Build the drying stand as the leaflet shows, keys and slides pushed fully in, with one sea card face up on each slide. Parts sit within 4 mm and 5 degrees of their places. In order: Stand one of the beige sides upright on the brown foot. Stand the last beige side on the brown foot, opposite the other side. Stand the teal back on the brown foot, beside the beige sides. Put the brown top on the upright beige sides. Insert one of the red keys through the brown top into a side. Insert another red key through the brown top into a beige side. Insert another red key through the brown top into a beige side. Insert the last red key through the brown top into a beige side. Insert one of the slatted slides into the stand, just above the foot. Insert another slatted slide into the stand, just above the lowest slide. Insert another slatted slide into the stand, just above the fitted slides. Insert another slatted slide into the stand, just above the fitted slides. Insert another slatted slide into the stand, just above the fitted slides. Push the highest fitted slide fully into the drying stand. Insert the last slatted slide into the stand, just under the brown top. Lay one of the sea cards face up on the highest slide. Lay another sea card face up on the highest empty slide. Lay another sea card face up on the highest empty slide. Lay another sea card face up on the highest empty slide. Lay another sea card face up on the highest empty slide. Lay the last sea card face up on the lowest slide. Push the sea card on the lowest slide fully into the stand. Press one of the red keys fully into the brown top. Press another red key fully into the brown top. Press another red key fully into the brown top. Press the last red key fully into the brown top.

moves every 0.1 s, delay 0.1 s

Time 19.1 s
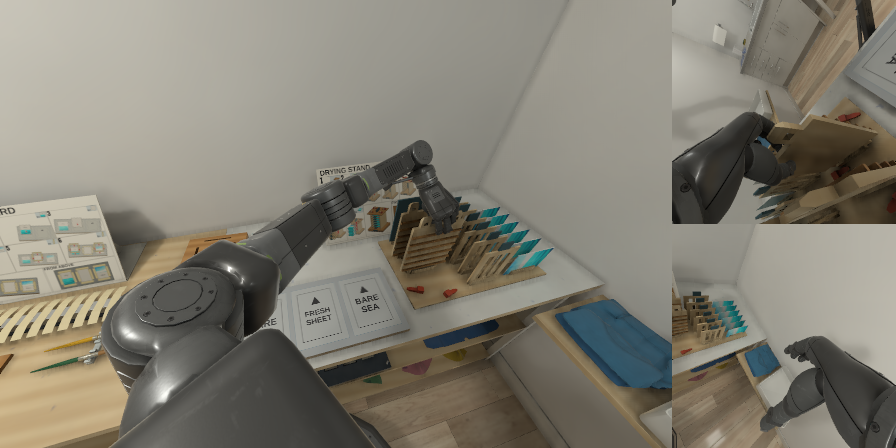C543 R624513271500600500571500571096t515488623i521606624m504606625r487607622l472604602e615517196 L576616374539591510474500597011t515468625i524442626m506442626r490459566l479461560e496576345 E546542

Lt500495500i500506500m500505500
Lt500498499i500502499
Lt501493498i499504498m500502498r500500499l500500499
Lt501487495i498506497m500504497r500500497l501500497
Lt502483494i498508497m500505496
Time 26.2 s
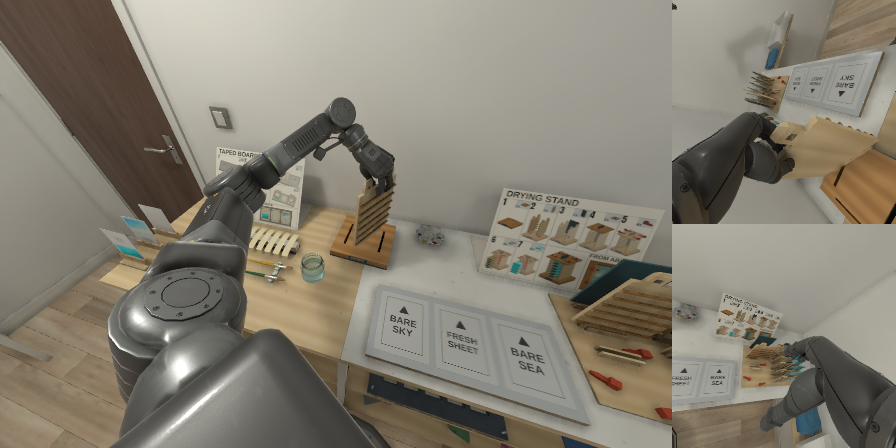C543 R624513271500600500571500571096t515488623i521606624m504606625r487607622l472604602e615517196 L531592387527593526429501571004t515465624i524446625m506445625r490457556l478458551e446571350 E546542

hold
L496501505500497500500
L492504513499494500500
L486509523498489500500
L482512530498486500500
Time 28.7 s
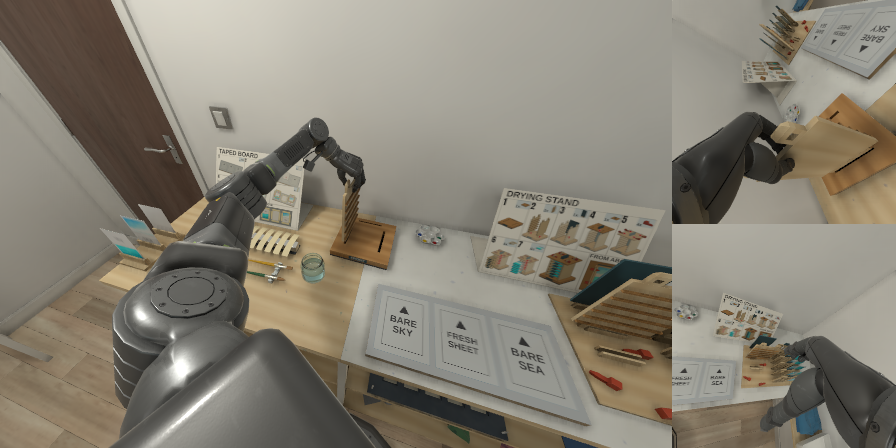C543 R624513271500600500571500571096t515488623i521606624m504606625r487607622l472604602e615517196 L514609416515595528406505534004t515465624i524446625m506445625r490457556l478459551e446574349 E546542

Lt501485495i498508497m500507497l501501501
hold
Ll501501501
hold
hold
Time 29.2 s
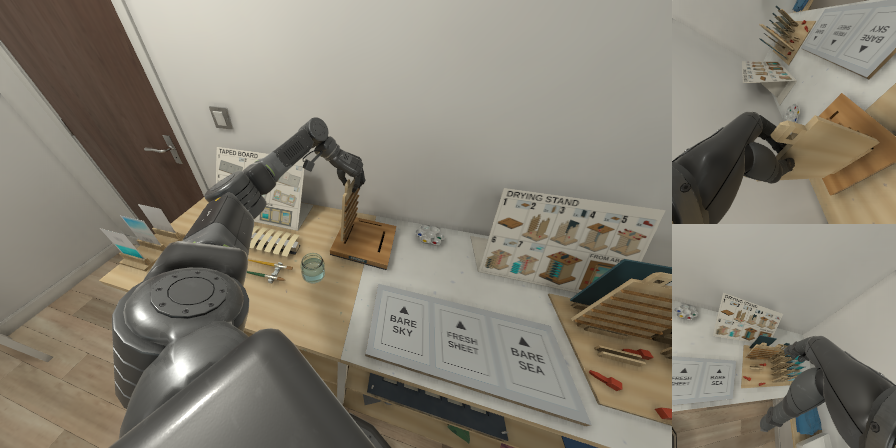C543 R624513271500600500571500571096t515488623i521606624m504606625r487607622l472604602e615517196 L514608416515595528406505534004t515465624i524446626m506445625r490457557l479460553e446574349 E546542

hold
L501497498500499500500
L501497497499498500500
L501498497498498501500
L500498497
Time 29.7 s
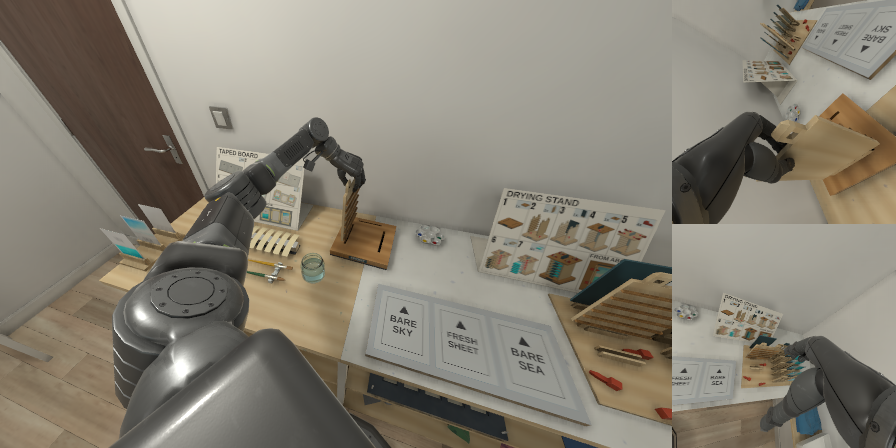C543 R624513271500600500571500571096t515488623i521606624m504606625r487607622l472604602e615517196 L514608416515595527405505532004t515465624i524446626m506445625r490457557l479460553e446574349 E546542

hold
hold
hold
hold
hold
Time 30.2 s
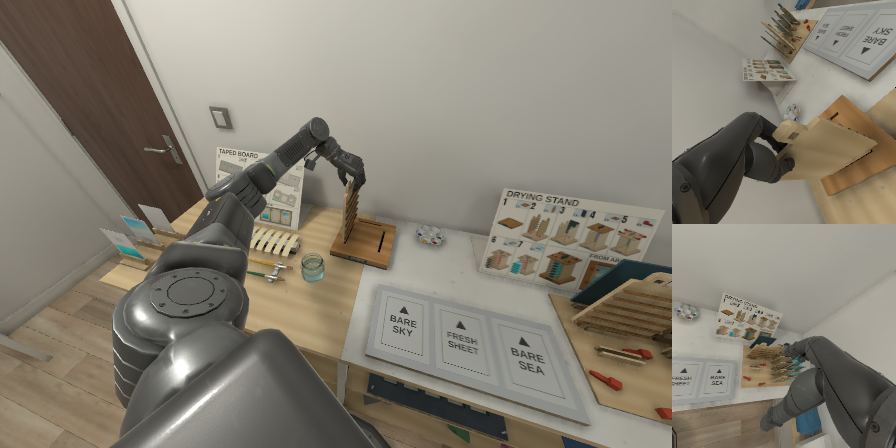C543 R624513271500600500571500571096t515488623i521606624m504606625r487607622l472604602e615517196 L514608416514596526405505531004t515465624i524446626m506445625r490457557l479460553e446574349 E546542

hold
hold
hold
hold
L501498498
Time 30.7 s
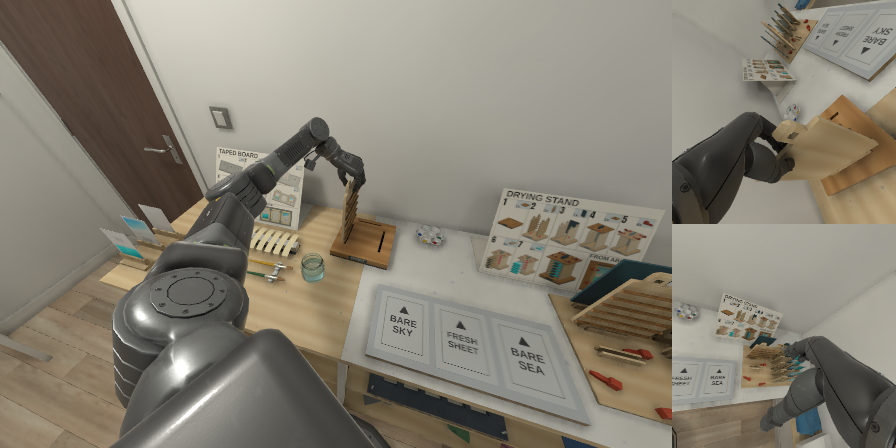C543 R624513271500600500571500571096t515488623i521606624m504606625r487607622l472604602e615517196 L514609416514596526405505531004t515465624i524446626m506445625r490457557l479460553e446574349 E546542

L502499497
L502500497
hold
L500500498
L500501498
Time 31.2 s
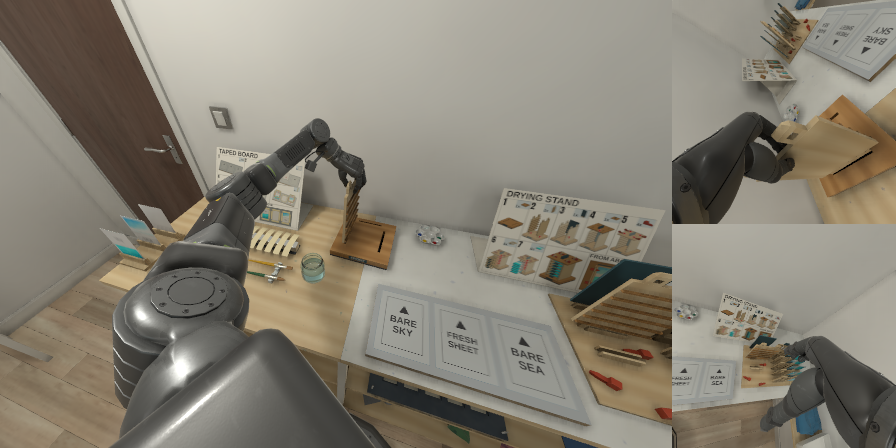C543 R624513271500600500571500571096t515488623i521606624m504606625r487607622l472604602e615517196 L515609415514596526405505531004t515465624i524446626m506445625r490457557l479460553e446574349 E546542

L500501499
L501499501
L501498502
L501498502
L501499501
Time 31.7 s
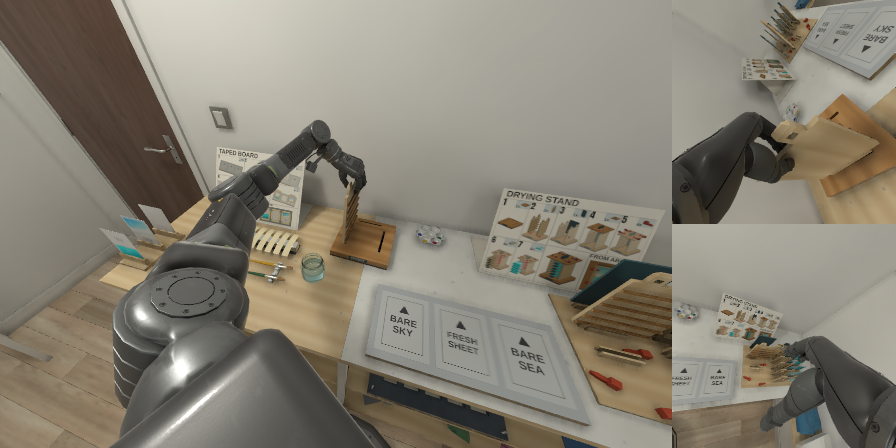C543 R624513271500600500571500571096t515488623i521606624m504606625r487607622l472604602e615517196 L515610416514596526405505531004t515465624i524446626m506445625r490457557l479460553e448575349 E546542

hold
L500499498
L499500498
L499502497
L498502495501500500500e492499498
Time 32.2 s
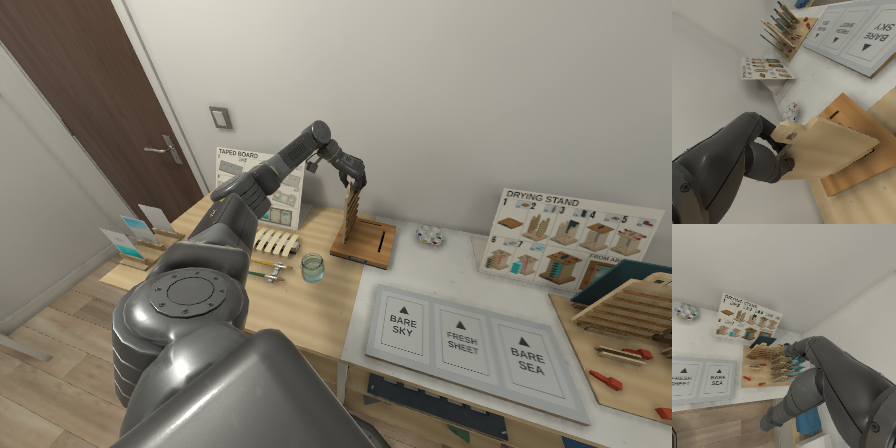C543 R624513271500600500571500571096t515488623i521606624m504606625r487607622l472604602e615517196 L515611417514596526405505531004t515465624i524446626m506445625r490457557l479460553e448575349 E546542

L498501493502500499500
L497501494502500499500
L497502494502500499500
L497502495502500499500
L498502495
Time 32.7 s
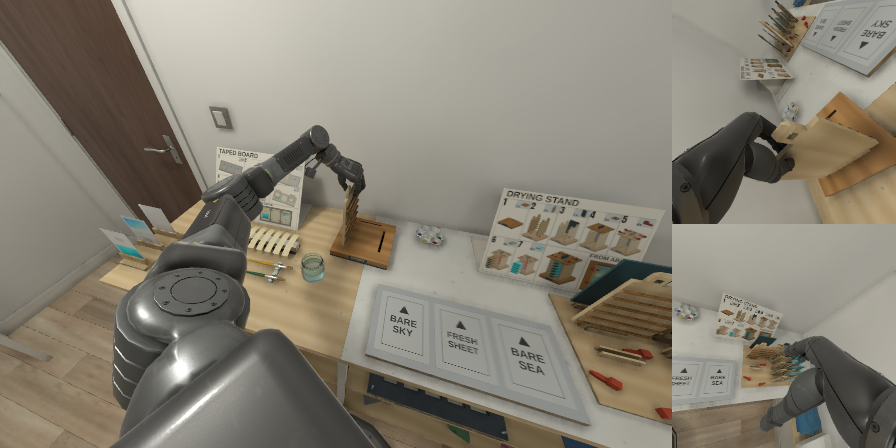C543 R624513271500600500571500571096t515488623i521606624m504606625r487607622l472604602e615517196 L514613415515595529405505532004t515465624i524446626m506445625r490457557l479460553e444575348 E546542

L499503496
L500503497501500500500
L500503498
hold
hold
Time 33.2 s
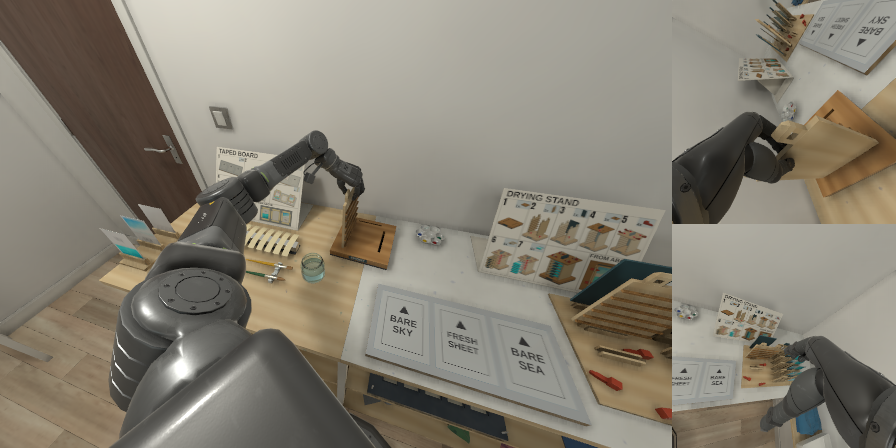C543 R624513271500600500571500571096t515488623i521606624m504606625r487607622l472604602e615517196 L514616414515594530405505532004t515465624i524446626m506445625r490457557l479460553e441576347 E546542

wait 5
L499500499t501492497i499504498m500504498l500501501
L498500499t500499500i500501500m500501500l500500501
Lt500501500i500499500m500499500l500499500
Lt500501500i500498500m500498500l500499500
Lt500501500i500497500m500497500
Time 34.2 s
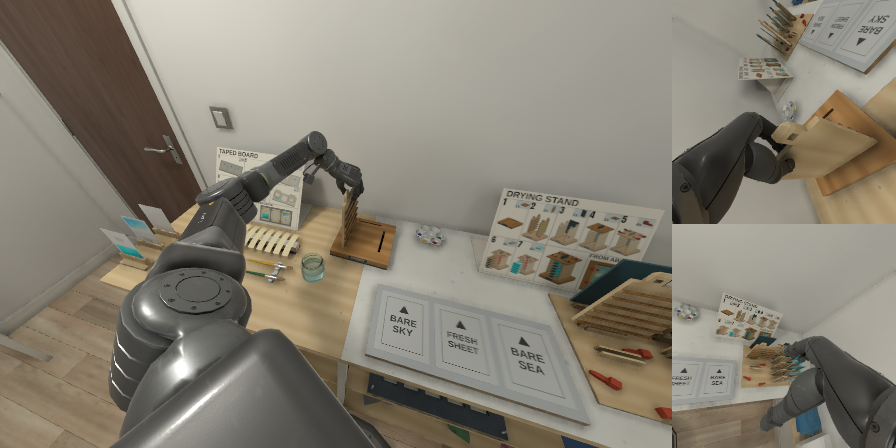C542 R624513271500600500571500571096t515488623i521606624m504606625r487607622l472604602e615517196 L513616415515594530405505532006t515466625i524445626m507445626r490457556l479461553e441577348 E546542

Lt500502500i500496500m500497500
Lt500507500i501489500m500491500r500501502l500500502
Lt500508500i500485500m500490500r500503504l501501504
Lt500506500i500489500r500501503
Li499496500r500503504l500501504
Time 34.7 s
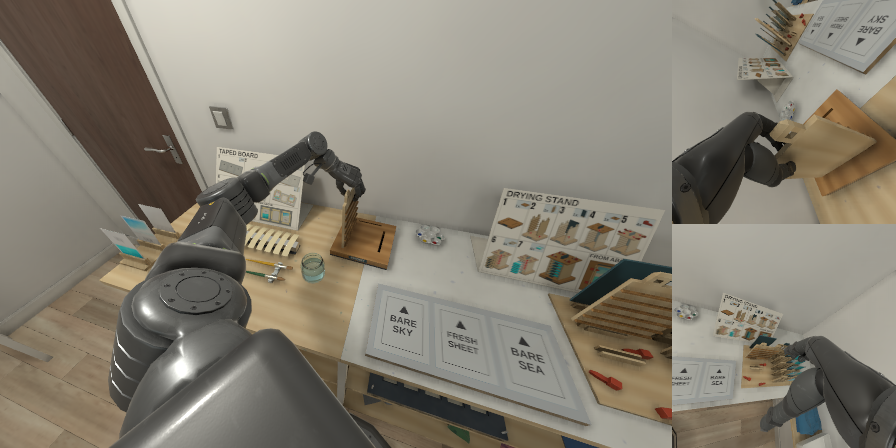C543 R624513271500600500571500571096t515488623i521606624m504606625r487607622l472604602e615517196 L513617415515594530405505532025t515473625i524433625m507434625r490459559l479461556e441577347 E546542

L500496498i500501500r500502504l500500502
L500489498i500502500l500500502
L500480498r500500502
L501474498r500500502
L503473498499500500500
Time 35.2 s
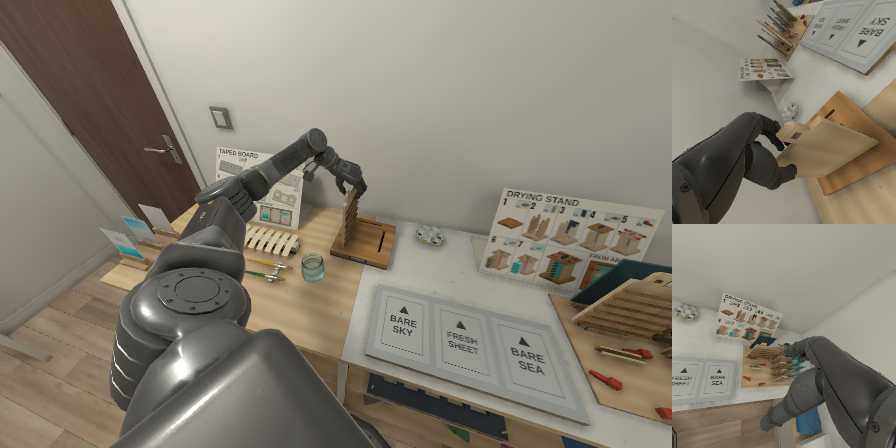C543 R624513271500600500571500571096t515488623i521606624m504606625r487607622l472604602e615517196 L513613414515594530405505532028t514475625i524432625m507432626r490461564l479461559e441575348 E546542

L509477497496498499500r500499502
L514483495493497498500
L521485493489495498500
L528483493486492498500
L531483493485489499500
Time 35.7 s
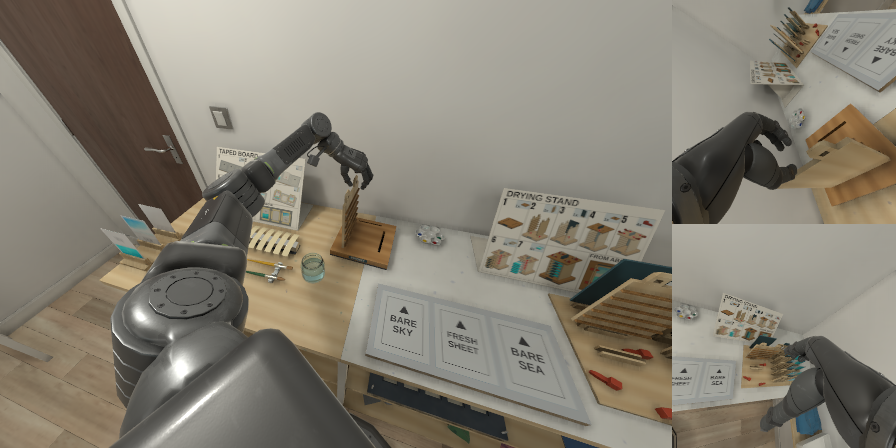C543 R624513271500600500571500571096t515488623i521606624m504606625r487607622l472604602e615517196 L520602412516597519404511525028t514475625i524432625m507432626r490460566l479461559e450572351 E546542

L531484492485488500500
L529485493486487501500
L528487493486486502500
L526489494487486504500
L526491494488486505500
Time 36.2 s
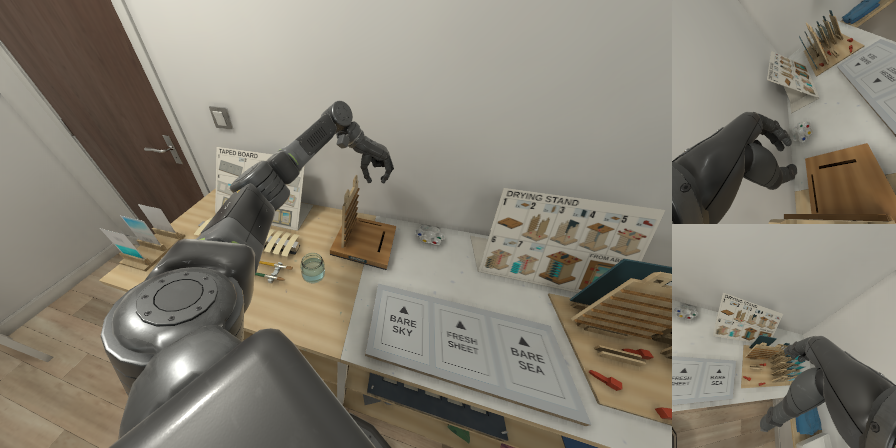C543 R624513271500600500571500571096t515488623i521606624m504606625r487607622l472604602e615517196 L535595409513599496401513499028t514475625i524432625m507432626r490460566l479461559e463568353 E546542

L524492494489485506500
L523493493490485507500
L521494492491485508500
L519495492492485508500e518487499
L517496492493484509500
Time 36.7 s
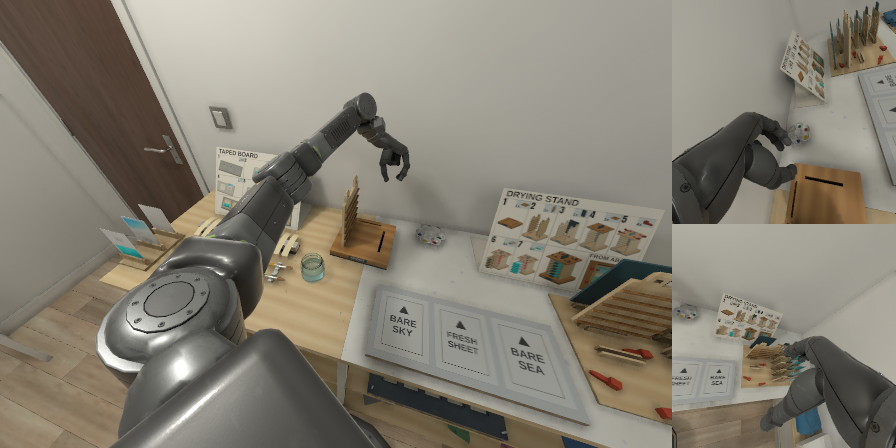C543 R624513271500600500571500571096t515488623i521606624m504606625r487607622l472604602e615517196 L547593405504598480404498472028t514475625i524432625m507432626r490460566l479461559e475563353 E546542

L515496492494484510500
L514497491495484510500
L512497491496484511500
L510497491497484511500
L508496491498484511500
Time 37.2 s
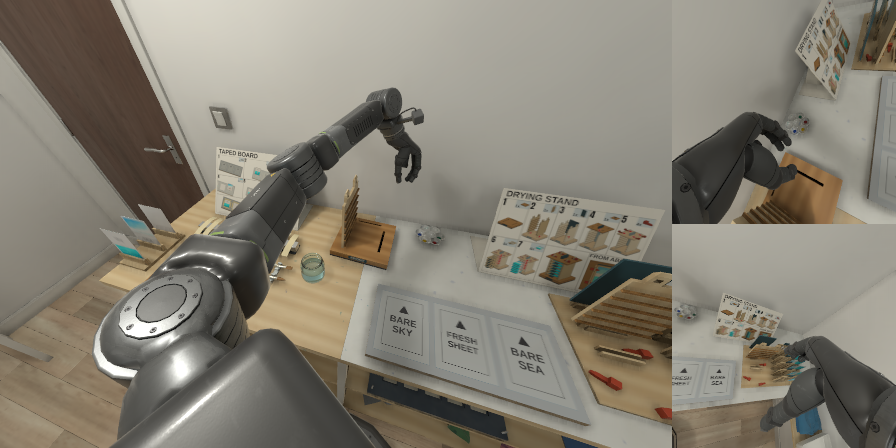C543 R624513271500600500571500571096t515488623i521606624m504606625r487607622l472604602e615517196 L554591402494595470418478447028t514475625i524432625m507432626r490460566l479461559e483558351 E546542

L506496492500483510500
L504496492501483510500
L503496492501483510500
L503495493501483509500
L502494494502483508500
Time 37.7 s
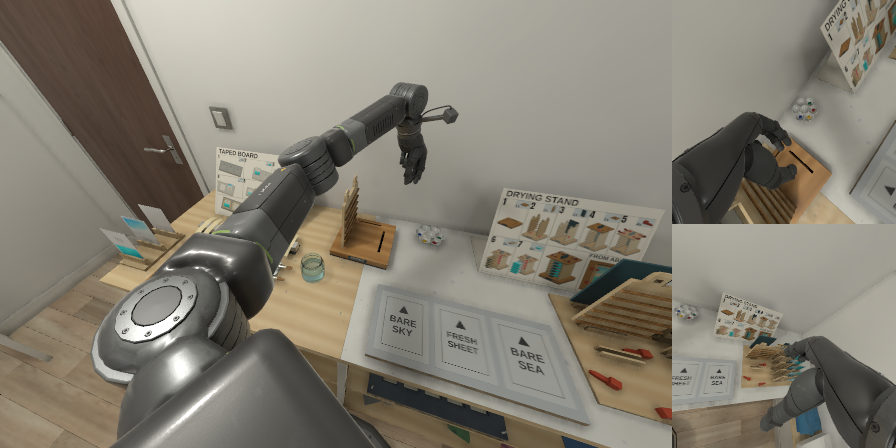C543 R624513271500600500571500571096t515488623i521606624m504606625r487607622l472604602e615517196 L556590398487593467440466428028t514475625i524432625m507432626r490460566l479461559e487555350 E546542

L501495495502485507500
L500495497502488506500
L500496497501491504500
hold
hold
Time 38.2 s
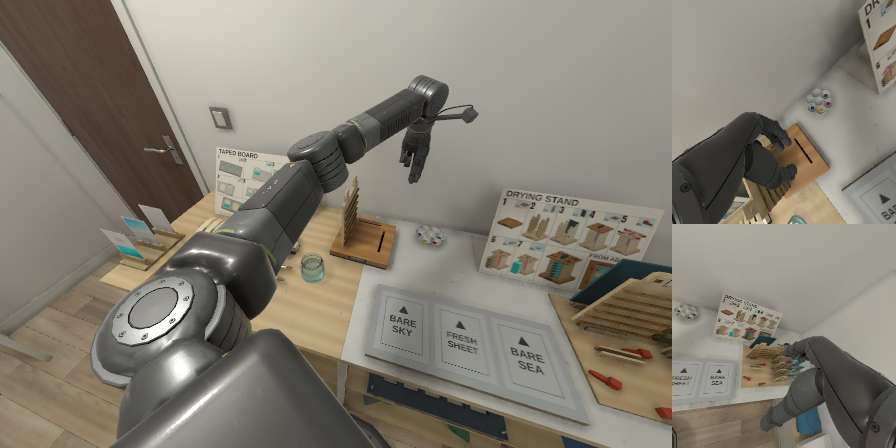C543 R624513271500600500571500571096t515488623i521606624m504606625r487607622l472604602e615517196 L557588397485593466463463415028t514475625i524432625m507432626r490460566l479461559e492552349 E546542

L499499499500500500500
hold
hold
B503495494
B509486484
B515475472
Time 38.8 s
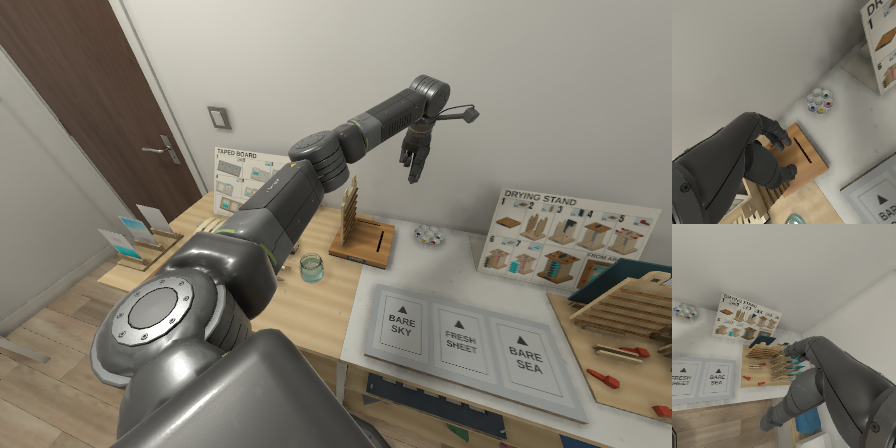C543 R624512271500600500571500571096t515488623i521606624m504606625r487607622l472604602e616517197 L558588397486593465464463414028t514475625i524432625m507432626r490460566l479461559e492552348 E546542

B521466461
B525457451
B529450443
B532444437
B533442435
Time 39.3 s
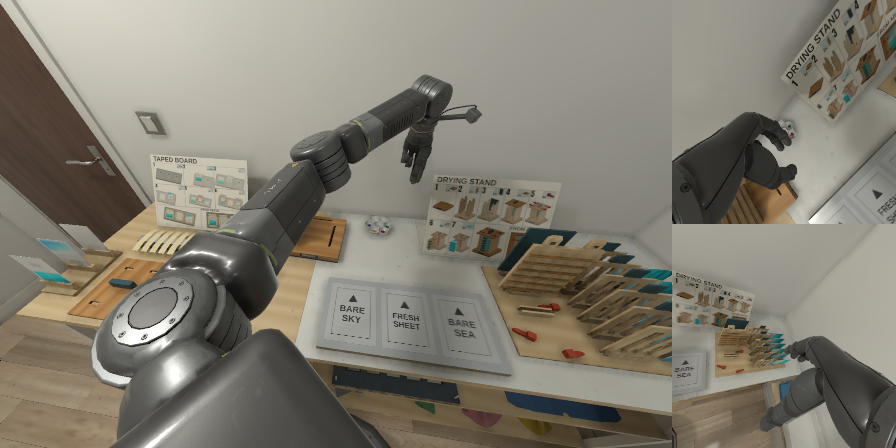C543 R625513271500600500571500570096t515488623i521606624m504606625r487607622l472604602e615518195 L558588396485593465465462414028t514475625i524432625m507432626r490460566l479461559e492552348 E546542

B534440432
B533442434
B531445437
B529449442
B525456451
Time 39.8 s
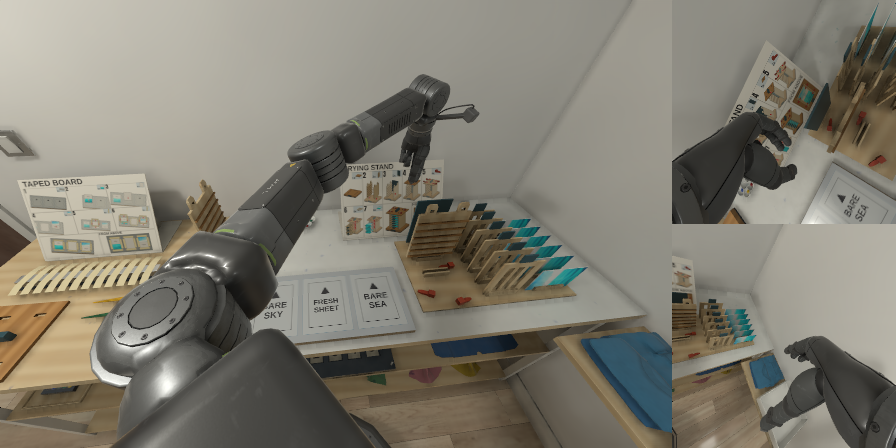C543 R624513271500600500571500571096t515488623i521606624m504606625r487607622l472604602e612517199 L557588396485593465465462414028t514475625i524432625m507432626r490460566l479461559e485552349 E546542

B521464460
B515474470
B509485482
hold
hold
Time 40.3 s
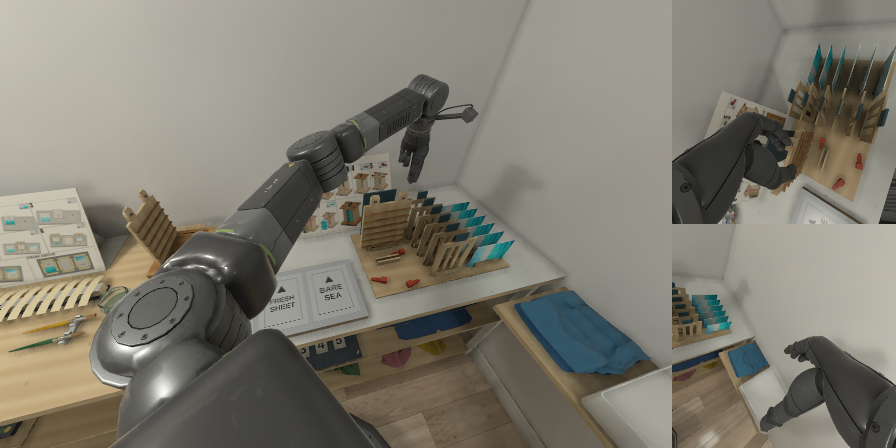C542 R623513271500600500571500571096t515488623i521606624m504606625r487607622l472604602e612517197 L556588397485593466465463414028t514475625i524432625m507432626r490460566l479461559e488552350 E546542

hold
hold
hold
hold
hold
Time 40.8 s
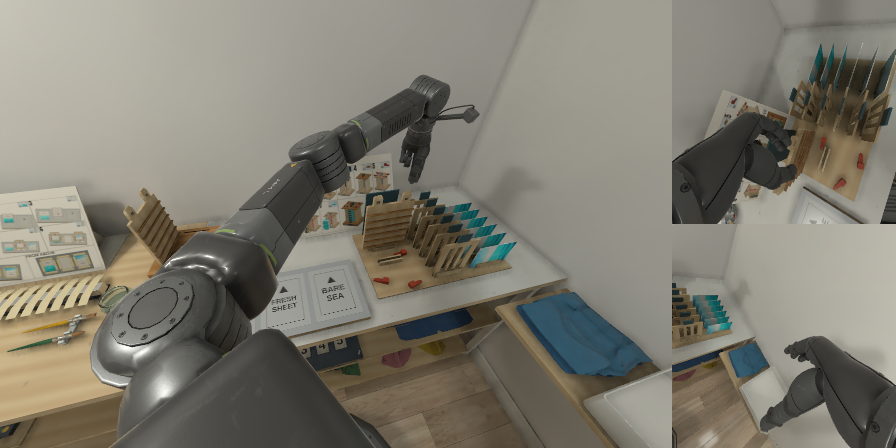C543 R624513271500600500571500570096t515488623i521606624m504606625r487607622l472604602e615517196 L557588397485593465465462414028t514475625i524432625m507432626r490460566l479461559e492552349 E546542

hold
hold
hold
hold
hold
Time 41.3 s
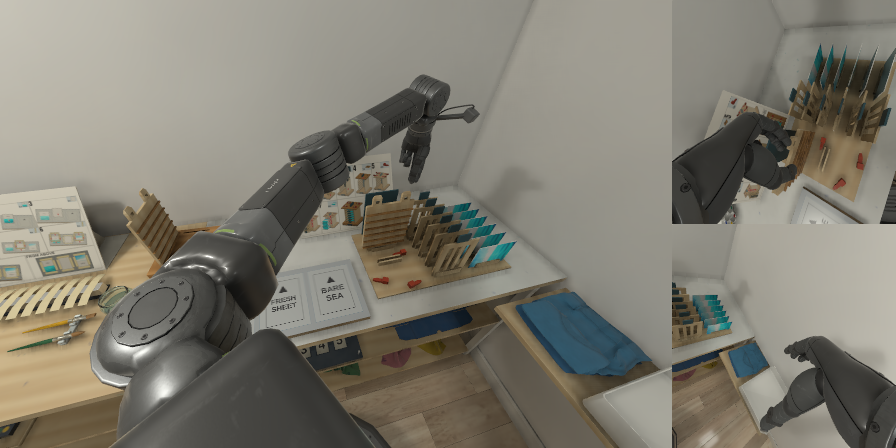C543 R624513271500600500571500571096t515488623i521606624m504606625r487607622l472604602e615517196 L557588397485593466465463414028t514475625i524432625m507432626r490460566l479461559e492552349 E546542

hold
hold
hold
L498499499
hold
hold
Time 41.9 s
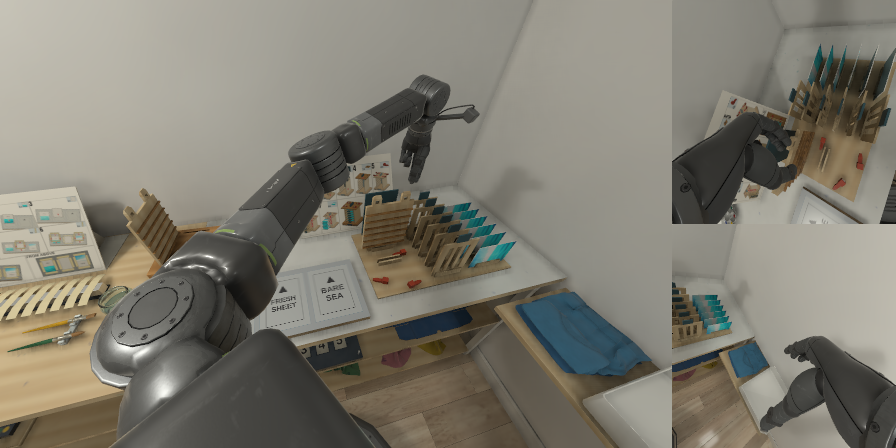C543 R624513271500600500571500571096t515488623i521606624m504606625r487607622l472604602e615517196 L557588397485593466465463414028t514475625i524432625m507432626r490460566l479461559e492552349 E546542

hold
L501499499501497501500t501505500i500495500m500495500
L502499498502494503500t501509500i500491500m500491500
L502499497504490505500
L502499497506487507500t500505500
L500500498507486509500
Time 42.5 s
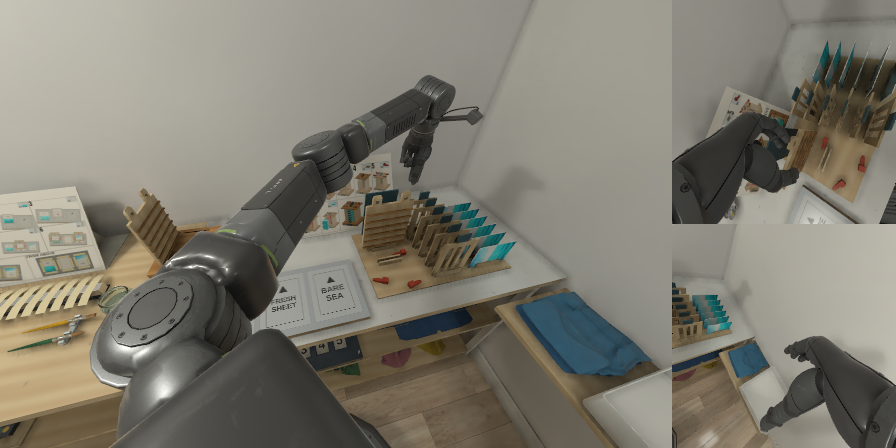C543 R624513271500600500571500571096t515488623i521606624m504606625r487607622l472604602e615517196 L558588396484593467473464411042t515482625i524425625m507425626r490460566l479461559e494552348 E546542

L498501499509486510500
L493504501510486511500
L490508503510487511500
L486514505511488511500
L482520506511488511500
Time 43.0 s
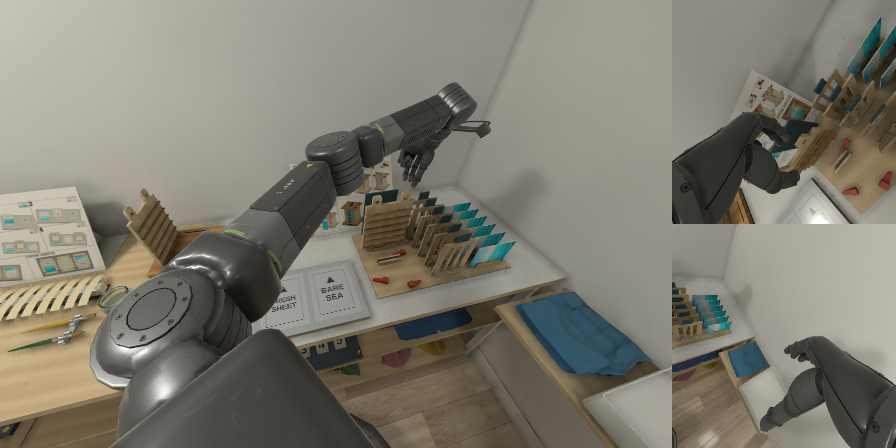C542 R624513271500600500571500571096t515488623i521606624m504606625r487607622l472604602e615517196 L555591398474594478504478403045t515484625i524423625m507423626r490460566l479461559e500552345 E546542

L479526505511488510500
L479529502511490509500
L483526499509493507500
L487519496506495505500
L493510497503497503500
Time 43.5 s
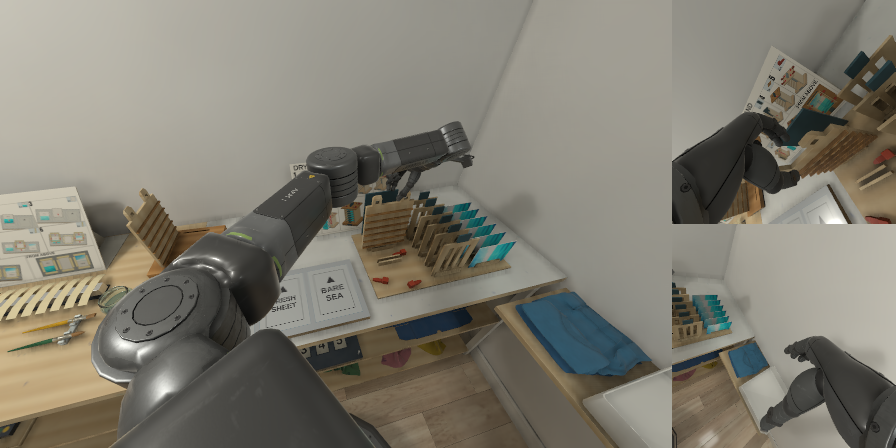C543 R624513271500600500571500571096t515488623i521606624m504606625r487607622l472604602e615517196 L546604400462592489523498403045t515484625i524423625m507423626r490460566l479461559e497560347 E546542

hold
L499499499
hold
hold
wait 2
L500504499t500493500i500505500m500506500
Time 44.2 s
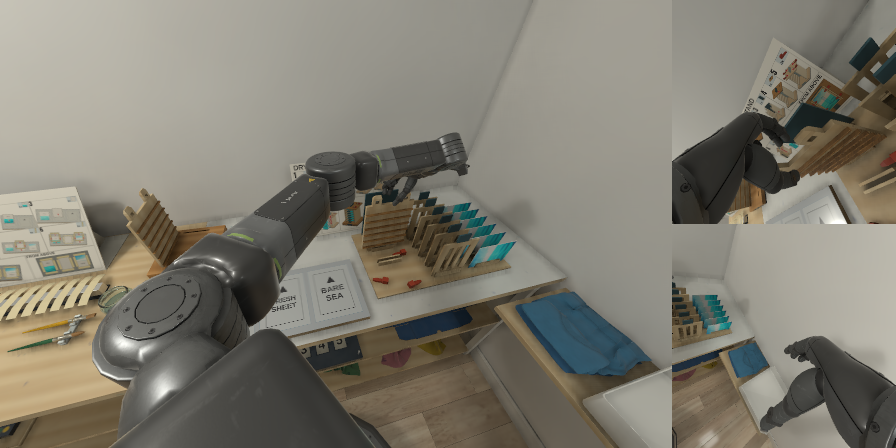C543 R624513271500600500571500571096t515488623i521606624m504606625r487607622l472604602e615517196 L545606399460591490525500403045t515484625i524423625m507423626r490460566l479461559e497561347 E546542

L500509498e502502499
L500517498t500493500i500505500m500506500e501506498
L500520499501500499500t500494500i500505500m500506500e501509499
L500519499t500495500i500505500m500506500
L499513499t500495500i500505500m500506500
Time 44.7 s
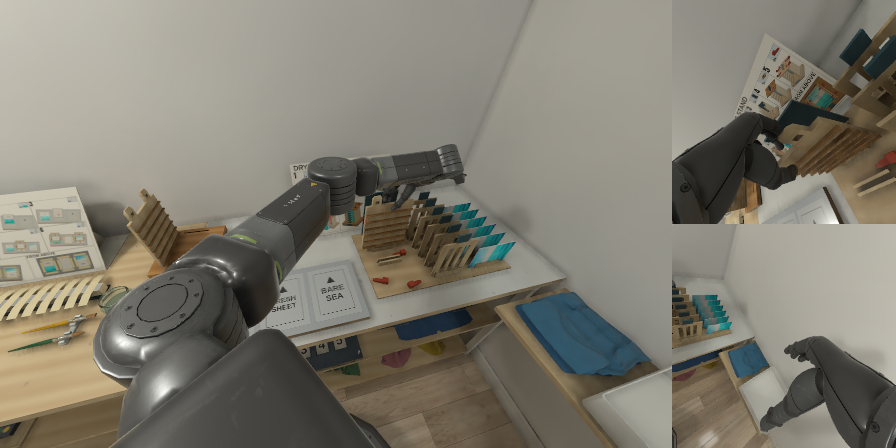C542 R624513271500600500571500571096t515488623i521606624m504606625r487607622l472604602e615517196 L545614399461592490525500403029t515475625i524430625m507431626r490460566l479461559e498563346 E546542

L499505499t500495500i500505500m500506500
Lt500495500i500505500m500506500
Lt500495500i500505500m500506500
Lt500495500i500505500m500506500
Lt499494500i500505500m500506500
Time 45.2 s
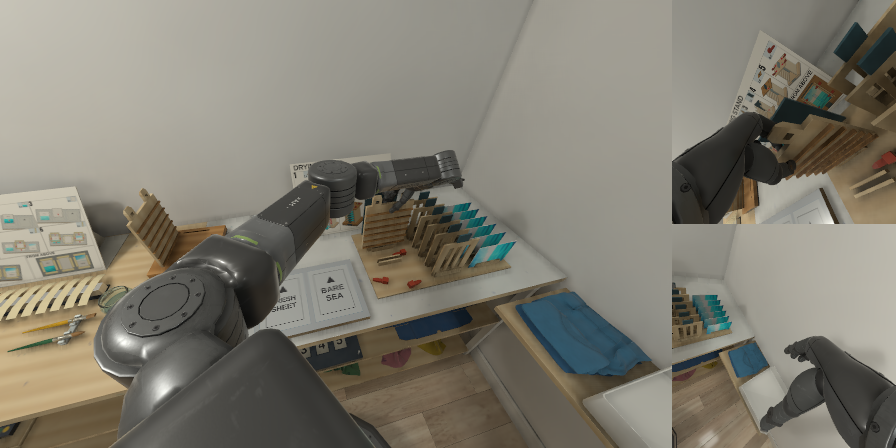C542 R624513271500600500571500571096t515488623i521606624m504606625r487607622l472604602e615517196 L545616399461592490525500403014t516468625i524438626m507441626r490460566l479461559e498565346 E546542

Lt499494500i500506500m500506500
Lt500496500i500506500m500502500
Lt500499499i500506500m499501499
hold
Lt500490497i499503498m499506497r500500499
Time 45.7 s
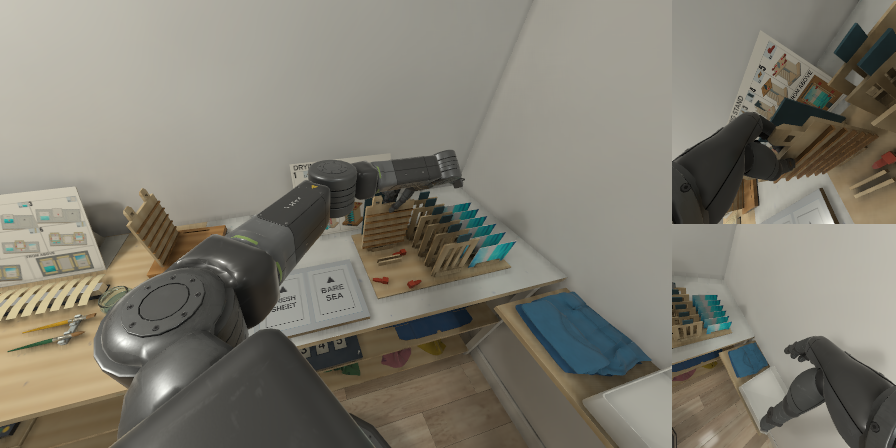C542 R624513271500600500571500571096t515488623i521606624m504606625r487607622l472604602e615517196 L545616399461592490525500403007t515466625i524444626m506444626r490460566l479461559e498565346 E546542

Lt501483495i498504497m500508497r500500497l500499498
Lt502479493i498506497m500510496l501500497
Lt502481494r500500497l501499497
Lt501482494i498508497r500500497l501499498
L499497499l500500498
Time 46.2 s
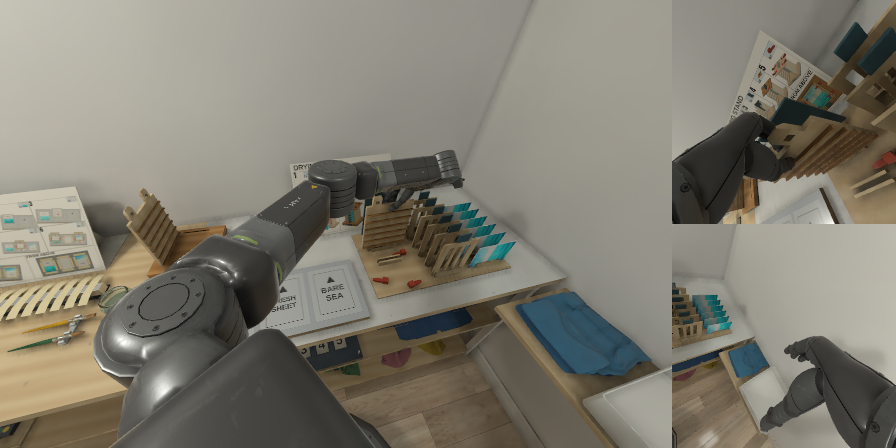C542 R624513271500600500571500571096t515488623i521606624m504606625r487607622l472604602e615517196 L545616399461592490525500403004t515463625i524444625m507445626r490460562l479460556e498565346 E546542

L499489499r500500497l500500498
L499479500
L500470500500501500500i499507498r500500497l500499498
L500466500499502501500
L501468504498504501500
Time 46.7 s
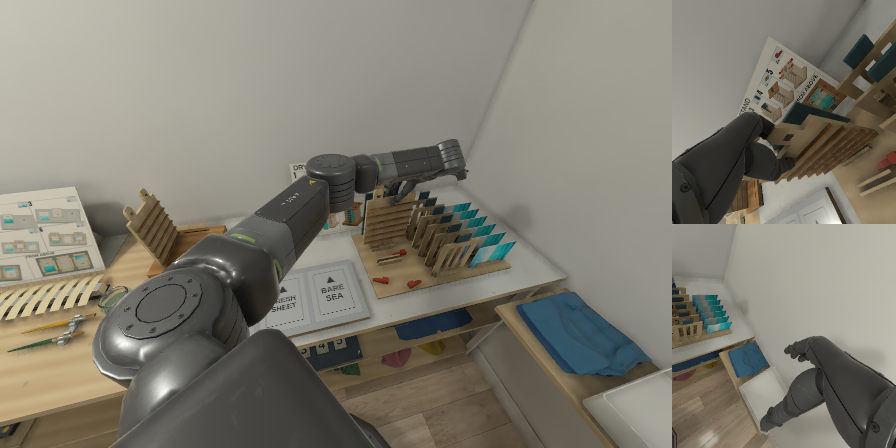C543 R624513271500600500571500571096t515488623i521606624m504606625r487607622l472604602e615517196 L545606399460591490523500403004t516463625i524444626m507445626r491460558l479460553e497560347 E546542

L502472508497508502500m498511495r499499498l500499498
L499466511496513504500
L494456513496517505500
L486450511497518505500r500498499e483473505
L479448507498519504500e473474509
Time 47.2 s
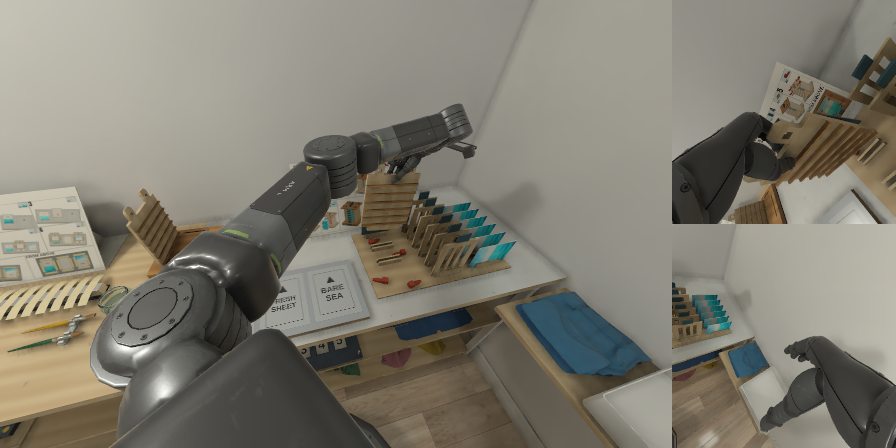C543 R624513271500600500571500571096t515488623i521606624m504606625r487607622l472604602e614517196 L544590405453588494504495400004t516464625i524444626m506445626r490459557l478459551e497553346 E546542

L471449502499519504500e460476510
L465452499500520504500
L460458496501520503500
L457462493501520503500
L454469490502519502500
